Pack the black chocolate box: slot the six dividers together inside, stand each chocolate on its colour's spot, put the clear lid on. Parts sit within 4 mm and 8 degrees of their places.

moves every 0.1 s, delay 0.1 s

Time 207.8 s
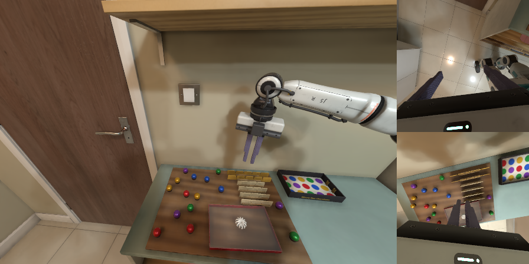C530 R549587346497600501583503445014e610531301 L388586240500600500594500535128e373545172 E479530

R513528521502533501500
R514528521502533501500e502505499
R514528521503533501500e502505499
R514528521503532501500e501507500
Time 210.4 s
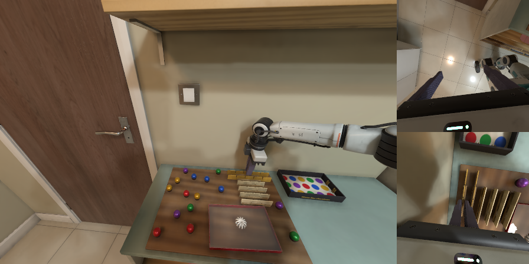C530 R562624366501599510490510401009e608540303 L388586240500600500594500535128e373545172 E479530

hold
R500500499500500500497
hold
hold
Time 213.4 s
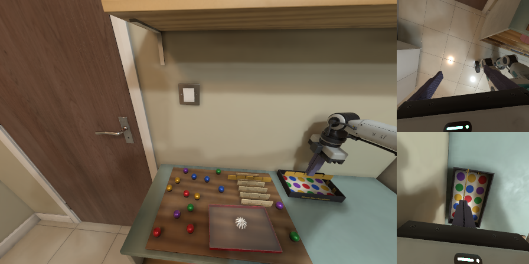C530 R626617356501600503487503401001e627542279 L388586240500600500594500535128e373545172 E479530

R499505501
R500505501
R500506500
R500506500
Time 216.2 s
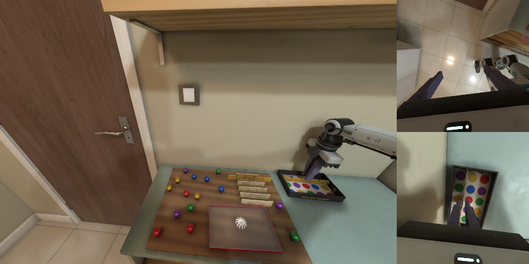C530 R624618356501600503487503401014e627542279 L388586240500600500594500535128e373545172 E479530

R462479501499499500500
R451493502e494495512
R446500502e491493516 Le500497499
R445501502499499501500
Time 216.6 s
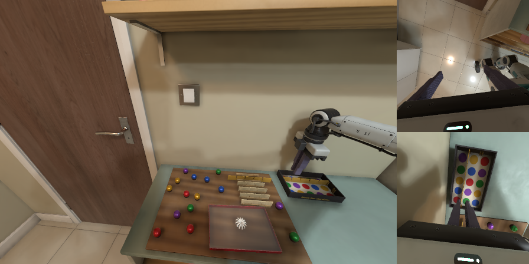C530 R604614357501600503488503401014e624541284 L388587240500600500594500535128e373545172 E479530

R445500502499499501500
R446500502499499501500
R446500502499499501500e481494523
R447501502499499500500e479491524
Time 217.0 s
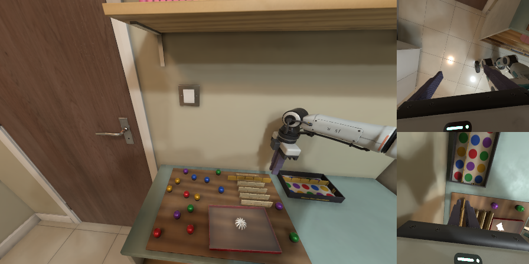C530 R580614358500600501489501401014e618539293 L388586240500600500594500535128e373545172 E479530

R449503503499499500500
R454508502
R472514501
R490517500
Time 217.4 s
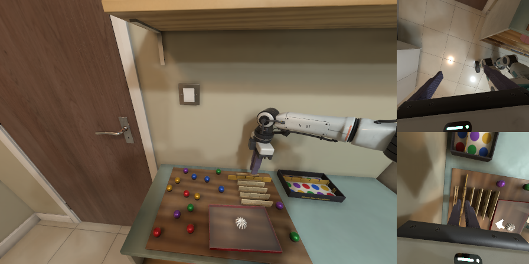C530 R561617359501600500490500400014e609537303 L388586240500600500594500535128e373545172 E479530

R498511500
hold
hold
hold
R501506500
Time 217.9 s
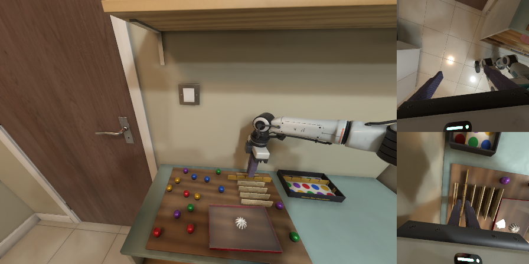C530 R561619359500600500490500400014e608538303 L388586240500600500594500535128e373545172 E479530

R501513499
R501516499
R500515500
R500509500
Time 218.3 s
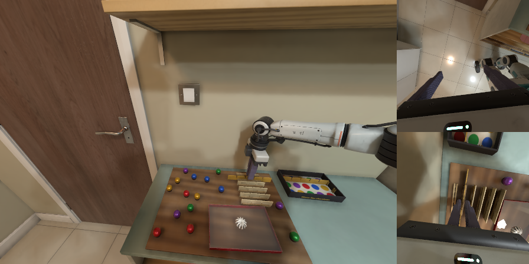C530 R561625359500600500490500400014e608540304 L388586240500600500594500535128e373545172 E479530

hold
hold
R500499500500500500495
hold
hold
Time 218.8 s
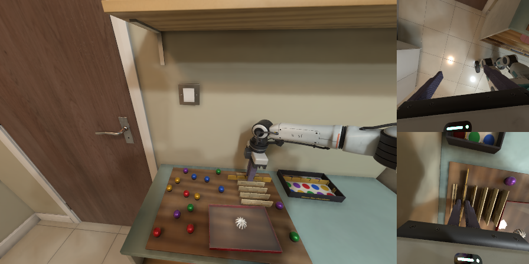C530 R561626359500600500490500400013e608540304 L388586240500600500594500535128e373545172 E479530

R500500500500500500497
hold
R500500500500500500497
hold
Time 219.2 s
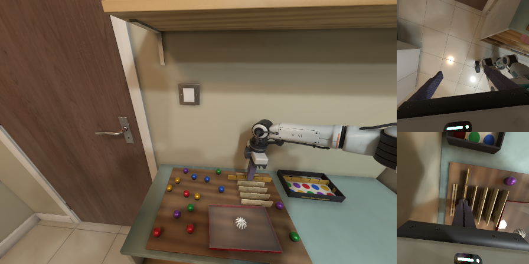C530 R561626359500600500490500400001e608540304 L388586240500600500594500535128e373545172 E479530

hold
R500499500
R500493500
R501484500
R503472500
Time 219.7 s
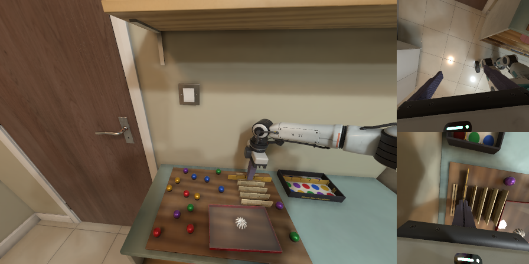C530 R561624359500600500490500400001e608539303 L388586240500600500594500535128e373545172 E479530

R508464498
R523473495
R540488492499501500500
R549497491
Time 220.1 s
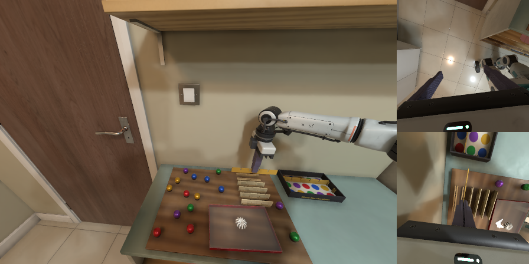C530 R568612358500600500490500401001e615538297 L388586240500600500594500535128e373545172 E479530

R549500490500501500500
R549500490
R549500491
R549500491500501500500
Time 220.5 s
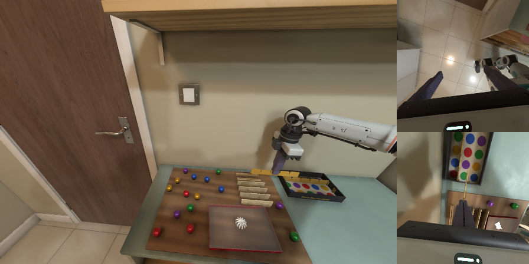C530 R590611353500600500489500401001e624540284 L388586240500600500594500535128e373545172 E479530

R549501491
R549501490
R548501490499501499500
R544507492
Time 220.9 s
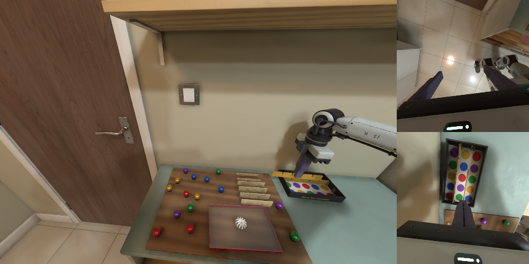C530 R612612349499600500488500401001e629542274 L388586240500600500594500535128e373545172 E479530

R536513494
R521516496
R507515499
R501509500
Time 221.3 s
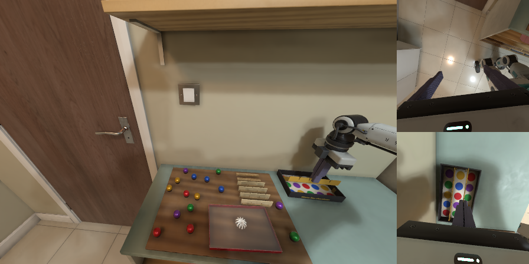C530 R624617346500600499487499401001e630543272 L388586240500600500594500535128e373545172 E479530

hold
hold
R499500500
hold
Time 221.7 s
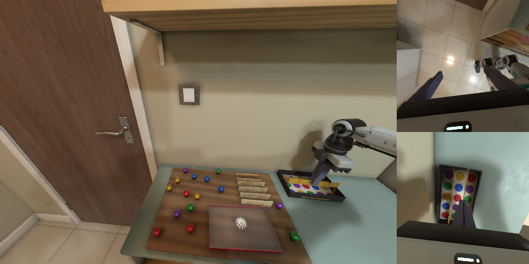C530 R624619346500600500487500401001e630543272 L388586240500600500594500535128e373545172 E479530

R500502500
R500504501
R500505501
R500505500
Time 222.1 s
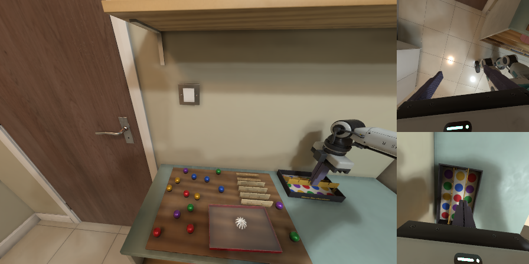C530 R624620346500600500487500401001e630543272 L388586240500600500594500535128e373545172 E479530

R500505500
R500505500
R500505500
R500505500
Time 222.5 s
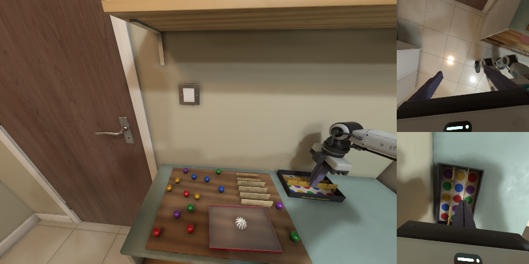C530 R624622346500600500487500401001e630543273 L388586240500600500594500535128e373545172 E479530

R500505500
R500505500
R500505500
R500505500
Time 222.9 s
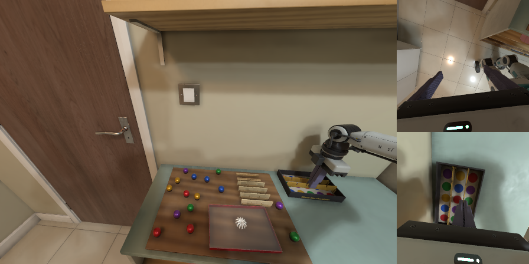C530 R624625346500600500487500401001e629543273 L388586240500600500594500535128e373545172 E479530

R500505500
R500505500
R500505500
R500504500
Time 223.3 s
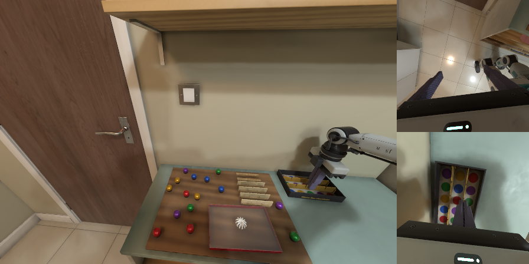C530 R624627346500600500487500401001e629543273 L388586240500600500594500535128e373545172 E479530

R500502500
R500502500
hold
hold
R500500500
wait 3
R500500500500500500513
hold
hold
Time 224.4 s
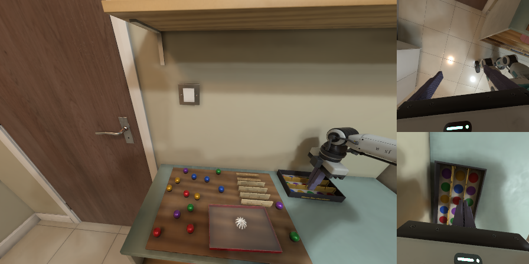C530 R624627346500600500487500401001e629543274 L388586240500600500594500535128e373545172 E479530

hold
hold
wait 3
R500493500
R499483500
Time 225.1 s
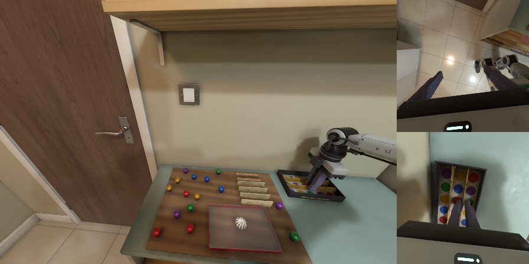C530 R624627346500600499487499401014e629543273 L388586240500600500594500535128e373545172 E479530

R492471501501500501500
R482465501501500502500
R466475502500500504500
R451490503500499505500
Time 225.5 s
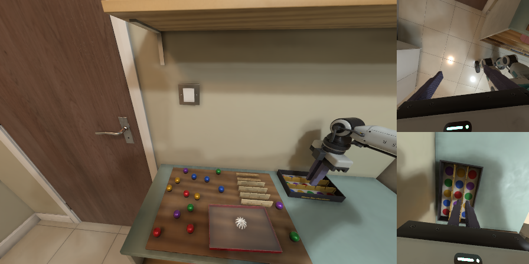C530 R619614347498600501487501401014e630543272 L388586240500600500594500535128e373545172 E479530

R444498504500499506500
R444500504500499507500
R444500504500499507500
R445500504501499506500
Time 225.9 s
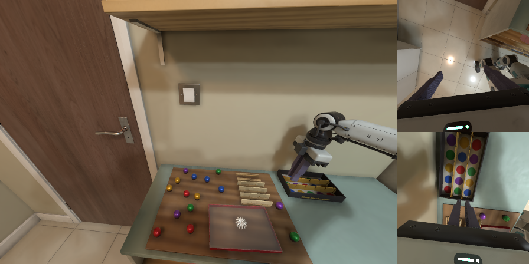C530 R595613349489599501488500401014e627542278 L388586240500600500594500535128e373545172 E479530

R444500505501499506500
R445500504500499507500
R447504504500499507500e488497519
R454509504501500506500e488497518 Le500497499
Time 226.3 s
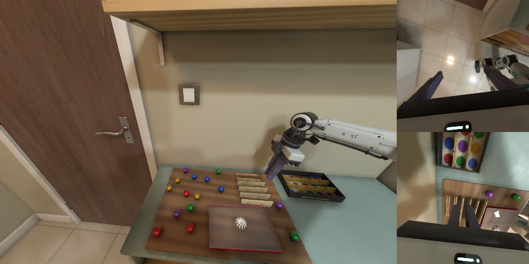C530 R570613351480598502490500401014e622542287 L388586240500600500594500535128e373545172 E479530

R471514502
R489516500
R499511500
hold
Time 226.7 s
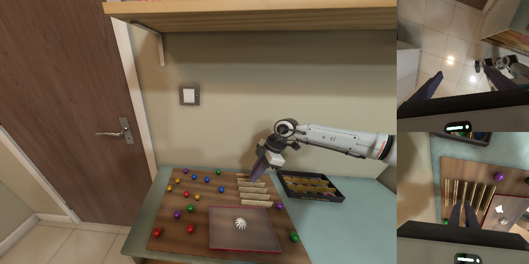C530 R559620352476597502490500401014e620542291 L388586240500600500594500535128e373545171 E479530

hold
hold
R500506500
R500513499
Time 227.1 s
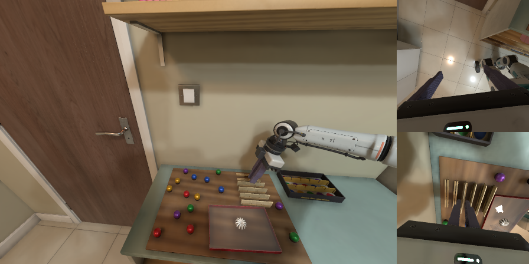C530 R560621352476597503490500401014e620543291 L388586240500600500594500535128e373545172 E479530

R501516499
R500514500
R500509500
hold
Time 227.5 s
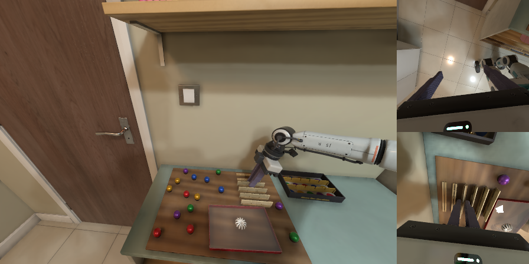C530 R560627352476597502490500401014e619544291 L388586240500600500594500535128e373545171 E479530

hold
hold
R500499500500500500495
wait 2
R500500500500500500497
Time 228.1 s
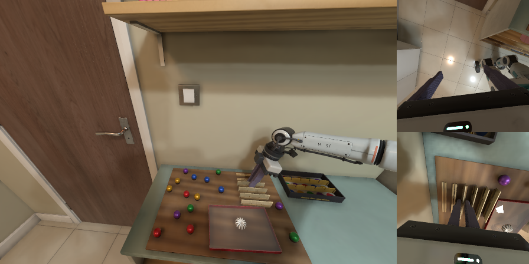C530 R560627352476597502490500401007e619544291 L388586240500600500594500535128e373545172 E479530

hold
R500501500500500500497
hold
hold
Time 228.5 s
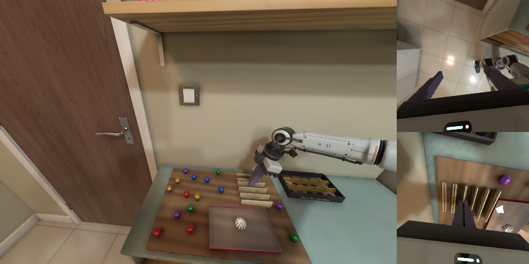C530 R560627352476597503490500400001e619544291 L388586240500600500594500535128e373545172 E479530

R500496500500500500504
R500489500500500500490
R501476500
R504463500500501500504
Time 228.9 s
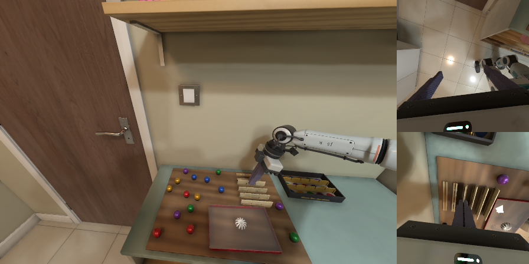C530 R560621352476597503490500400001e620543290 L388586240500600500594500535128e373545171 E479530

R516465500500508500500
R534480500499520500500
R547493500499529500490
R552499500500531500504
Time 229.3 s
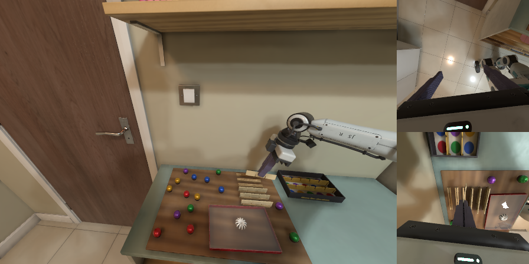C530 R573611352477597509464500407001e626542281 L388586240500600500594500535128e373545171 E479530

R553501500500531500500e515504468
R554501500500531500500e512506470
R554500500500531500500e509505473
R554499499500531500500e507504477 Le501500501
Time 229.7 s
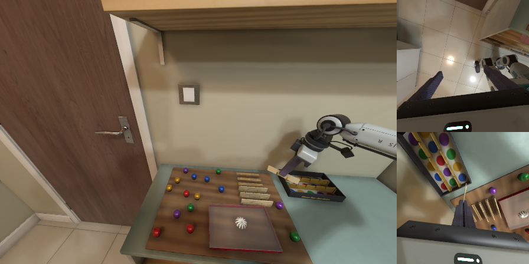C530 R597610351483597518425500434001e631542268 L388585240500600500594500535128e373545172 E479530

R554500499500530499500e505503480
R554501499500530499500e504502484
R555501499500531499500e503502487
R555500499500531500500
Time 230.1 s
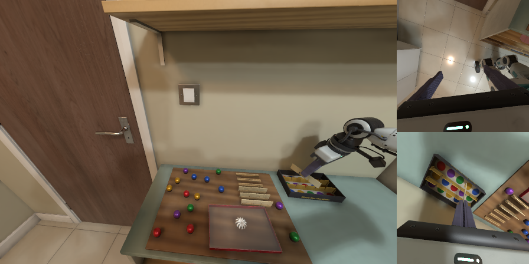C530 R621611351494597524403500476001e633544260 L388586240500600500594500535128e373545172 E479530

R550504498500528500500
R543511498500524499500
R530517499500517499500
R514518500500508499500
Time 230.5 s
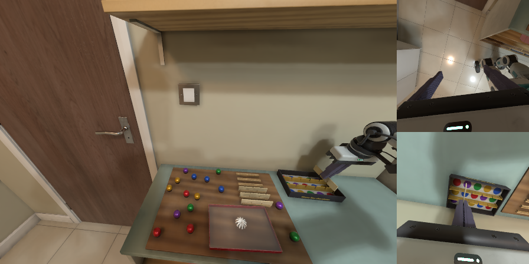C530 R640615350502597524401499512001e634544259 L388586240500600500594500535128e373545172 E479530

R503514500
hold
R499501500
hold
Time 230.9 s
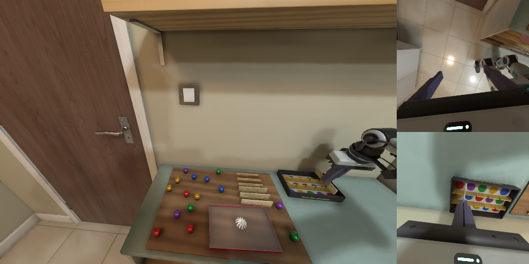C530 R640619350503597524401500513001e633544259 L388586240500600500594500535128e373545172 E479530

hold
R500501501
R499503501
R499504501
R499505500
R500505500
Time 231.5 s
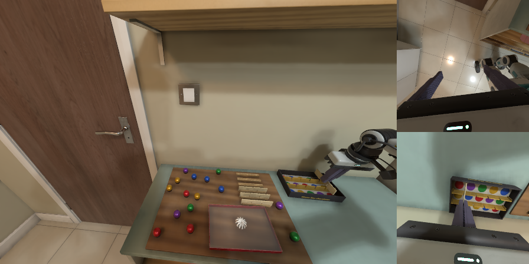C530 R640620350503597524401500513001e633544260 L388586240500600500594500535128e373545172 E479530

R500505500
R500505501
R500505500
R500505500
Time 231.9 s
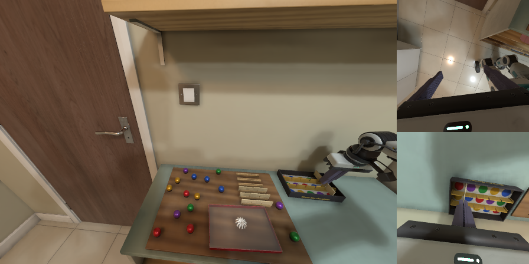C530 R640622350503597524401500513001e633544260 L388586240500600500594500535128e373545172 E479530

R500505500
R500505500
R500505500
R500505500
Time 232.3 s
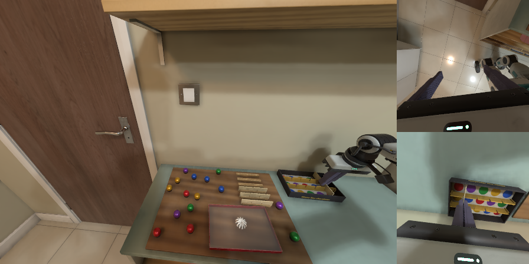C530 R640624350503597524401500513001e633543260 L388586240500600500594500535128e373545172 E479530

R500505500
R500505500
R500505500
R500504500
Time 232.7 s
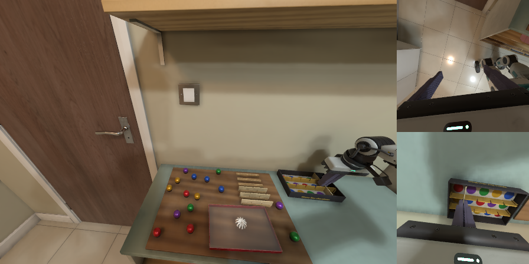C530 R640627350503597524401500513001e633543261 L388586240500600500594500535128e373545172 E479530

hold
hold
R500501500
hold
hold
hold
R500500500
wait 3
R500500500500500500513
hold
hold
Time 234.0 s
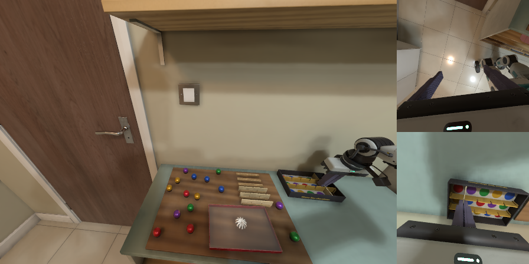C530 R640627350503597524401500513001e633543261 L388586240500600500594500535128e373545172 E479530

hold
hold
hold
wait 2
R500493500
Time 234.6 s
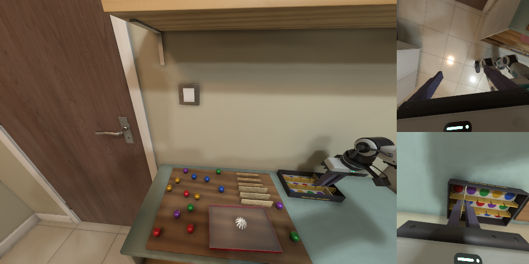C530 R640627350503597524401500513014e633543261 L388586240500600500594500535128e373545172 E479530

R500485500
R496472499500499500500
R488464500500496500500
R473472499500485500500
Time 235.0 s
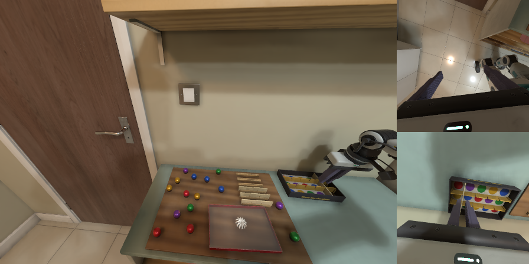C530 R638616350503597525401500511014e633543259 L388586240500600500594500535128e373545172 E479530

R459487497500474500500
R450496497499470500500
R446499497499470501500e498502506
R445500497500469501500e498502509
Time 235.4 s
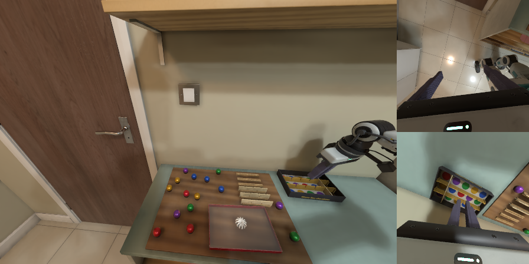C530 R617612349493597523405500469014e633543259 L388586240500600500594500535128e373545172 E479530

R446501496500469500500e497501511
R447501495500470500500
R447500495499470501500
R447500495499470501500
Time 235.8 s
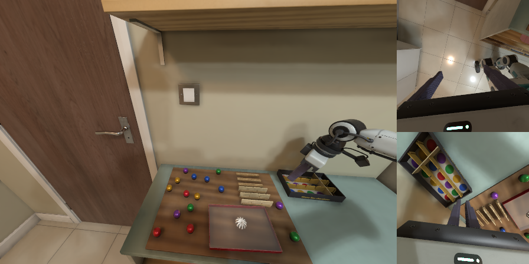C530 R593612347483597517430500429014e632543266 L388586240500600500594500535128e373545172 E479530

R447500496500470501500
R447500496500470500500
R448501495500470500500
R454506495500473501500
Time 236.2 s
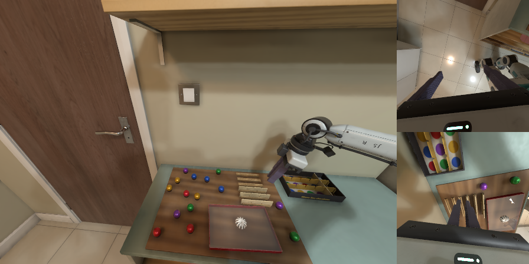C530 R570612345478597508469500405014e627542278 L388586240500600500594500535128e373545172 E479530

R462512496500477501500
R478516498500487500500
R492515500500496500500
R499509500
